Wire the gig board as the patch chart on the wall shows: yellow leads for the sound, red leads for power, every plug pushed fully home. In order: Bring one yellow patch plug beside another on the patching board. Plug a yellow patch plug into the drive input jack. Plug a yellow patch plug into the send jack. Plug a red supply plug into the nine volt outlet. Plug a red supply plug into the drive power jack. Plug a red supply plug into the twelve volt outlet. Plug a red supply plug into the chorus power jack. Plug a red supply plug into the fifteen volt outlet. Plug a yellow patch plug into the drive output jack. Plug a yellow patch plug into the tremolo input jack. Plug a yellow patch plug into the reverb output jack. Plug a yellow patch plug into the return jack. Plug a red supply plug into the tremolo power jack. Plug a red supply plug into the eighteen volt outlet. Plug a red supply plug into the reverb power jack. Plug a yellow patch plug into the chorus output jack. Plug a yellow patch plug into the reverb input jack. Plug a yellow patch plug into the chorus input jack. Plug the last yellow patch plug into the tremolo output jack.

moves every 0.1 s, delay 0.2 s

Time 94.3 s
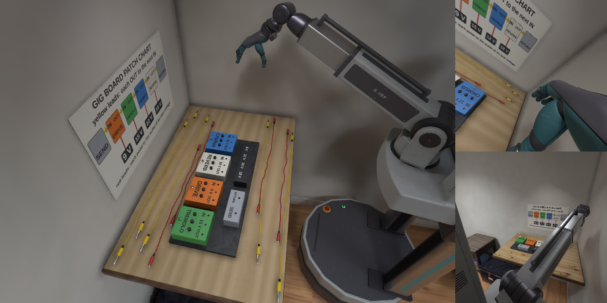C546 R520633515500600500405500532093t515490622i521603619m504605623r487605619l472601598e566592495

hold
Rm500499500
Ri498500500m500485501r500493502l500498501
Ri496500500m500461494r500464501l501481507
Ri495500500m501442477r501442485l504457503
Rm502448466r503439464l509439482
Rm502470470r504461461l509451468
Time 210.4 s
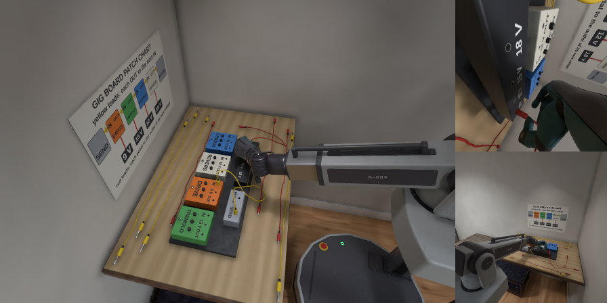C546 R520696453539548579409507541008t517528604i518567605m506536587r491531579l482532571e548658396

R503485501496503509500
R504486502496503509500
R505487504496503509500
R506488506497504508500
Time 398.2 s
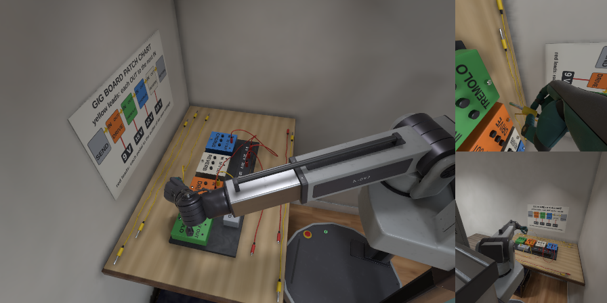C546 R461687390525564573405502530000t518536604i519559604m507532570r492528564l483531556e499646352

R513501503510502498500
R513500503511502498500
R515500504511501498500
R524502506510501498500
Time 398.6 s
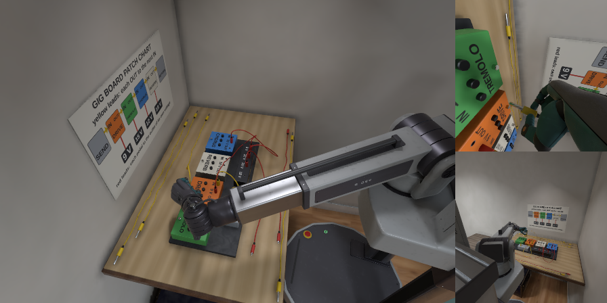C546 R467687391528551581406500533000t518536604i519560604m507532570r492528564l483531556e503651349

R532504508509501497500
R533508507506501497500
R527510506503500497500
R517513505501500496500t501505498i502493496
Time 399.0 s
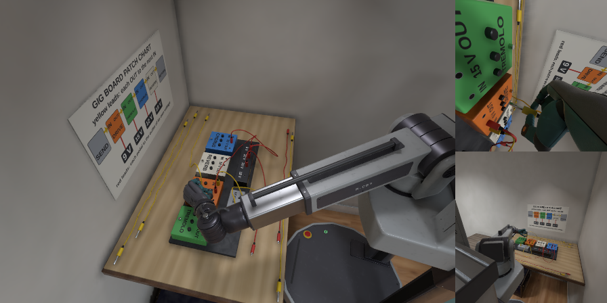C546 R479688394530540587406498533000t518536604i519560604m507532570r492528564l483531556e513657349

R509512503t500504498i501494496
R503508502500501498500t501504498
R501503501
Ri501494497
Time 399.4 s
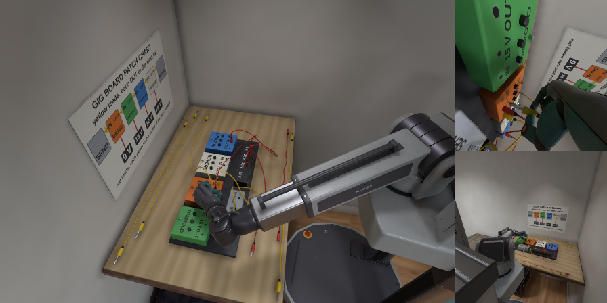C546 R484692395532537587406502533000t518536604i519559604m507532570r492528564l483531556e518661350

hold
hold
hold
R499500501
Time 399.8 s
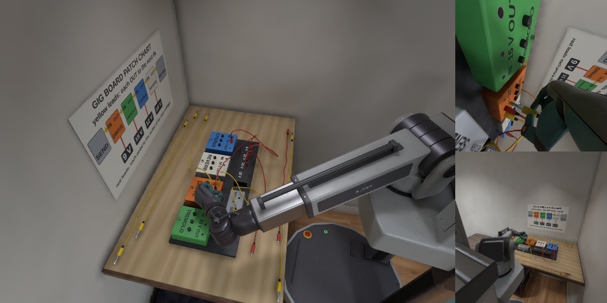C546 R484692395532537587406502534000t518536604i519559604m507532570r492528564l483531556e517661350

R498500501
hold
hold
hold
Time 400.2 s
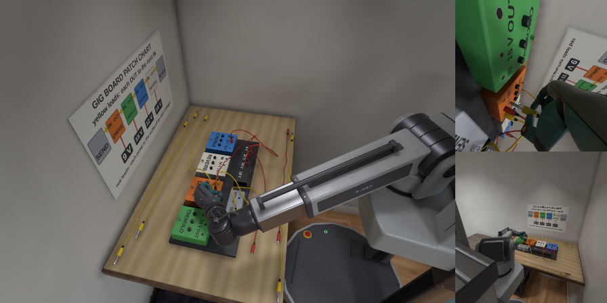C546 R484692395532537587406502534000t518536604i519559604m507532570r492528564l483531556e517661349

hold
R501502501500500501500
R502503501
R501504501500500501500
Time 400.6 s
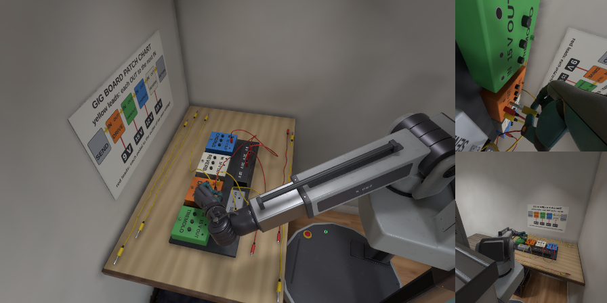C546 R484693395532537587406501534000t518536604i519559604m507532570r492528564l483531556e517661349

R500505501
R499505501
R499505501
R500505501
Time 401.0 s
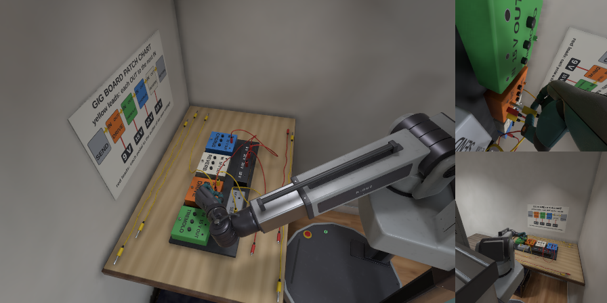C546 R484695395531538587406501534000t518536604i519559604m507532570r492528564l483531556e518663349

R500505501
R500505501
R500505501
R499504501
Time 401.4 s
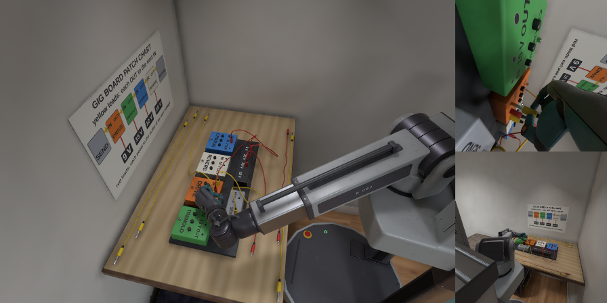C546 R484697395532538587406501534000t518536604i519559604m507532570r492528564l483531556e517665349

hold
hold
hold
Rt500504498
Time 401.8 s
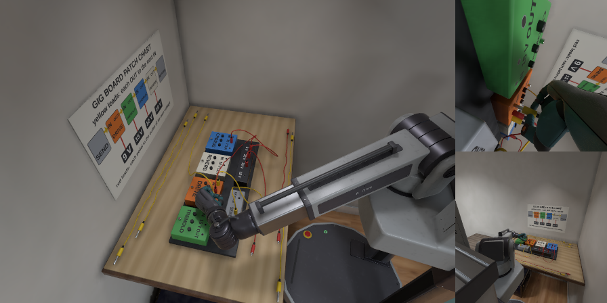C546 R484698395532538587406501534000t518536604i519559604m507532570r492528564l483531556e517666349

R500501501t500507496i502491495m500500501l500500501
R500502501
R500504501t501508496i502490495
R500506501
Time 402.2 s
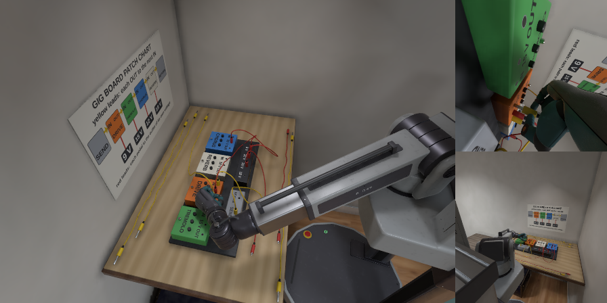C546 R484698395531538587406501534000t518536604i519559604m507532570r492528564l483531556e517666349

R500507501t501511494i502488493
R499507502t501513493i502487492
R499507502t502515491i503485490
R500508501t502516490i502484488m500500499
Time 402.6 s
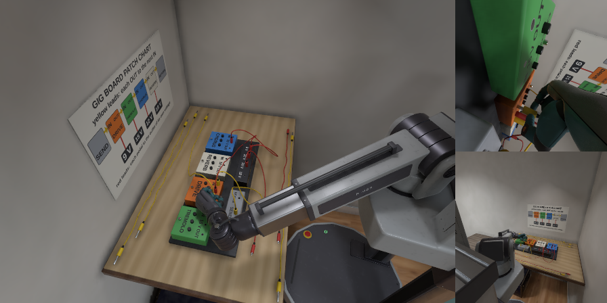C546 R484700395531538587406500534000t517536604i520559604m507532570r492528564l483531556e517668349

R500509501t503518488i503483487
R500509501
R500509502i503483488
R500509502
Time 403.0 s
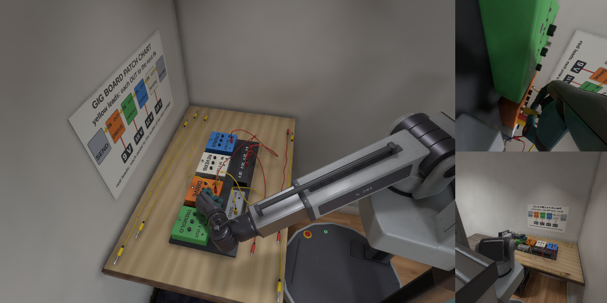C546 R484702395531538587406500534000t516536604i519558603m507532570r492528564l483531556e517670349

R500509502
R500509501
R500509501
R500508502
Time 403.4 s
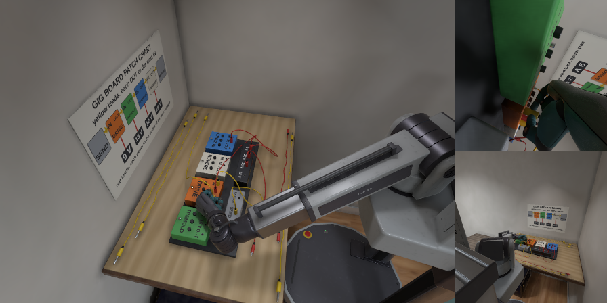C546 R484704395531538587406500534000t515537604i520557602m507532569r492528564l483531556e517671349

R499500501500500500500
hold
hold
hold
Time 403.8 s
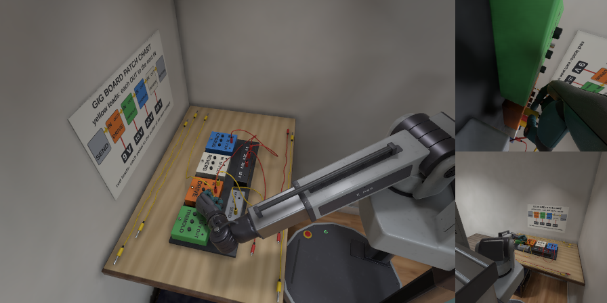C546 R484704395531538587406500534000t515536604i520557602m507532569r492528564l483531556e517671349

hold
R499500502
R499498502
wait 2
R500500501
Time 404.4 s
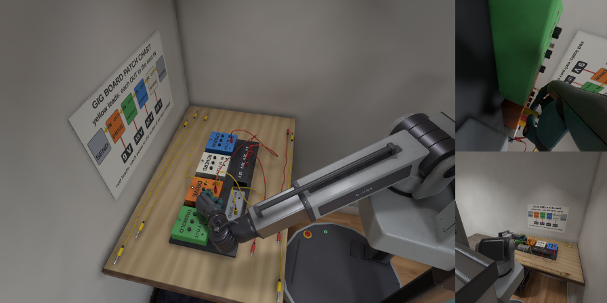C546 R484703395531538587406500534000t516536605i520557602m507532569r492528564l483531556e517670349

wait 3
Rt503516490i502486491
Rt501507496i501494497
Rt500499500i500501500r500499500
Rr500500501
Rr500501500
Rt501499499i499500500r500500499
Rt501498499i500502500r500500499
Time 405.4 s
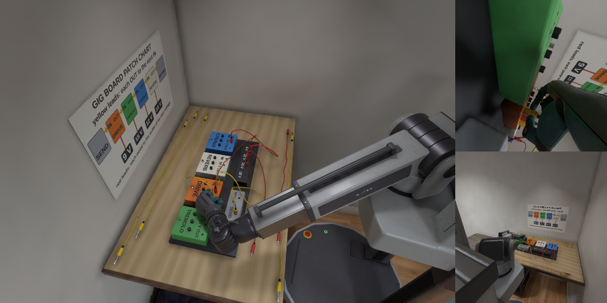C546 R484703395531538587406500534000t516535605i520559603m507532569r492529565l483531557e517671349

Rt500494500i499506501m500500504r500500502l500500502
Rt500491499i499510502m500501510r499501505l500499505
Rt501494500i498508502m499502513r499501505l500500509
Rt501498499i499503501m499502510r499503507l500500505
Rt501501500m499503507r500502507l500500506
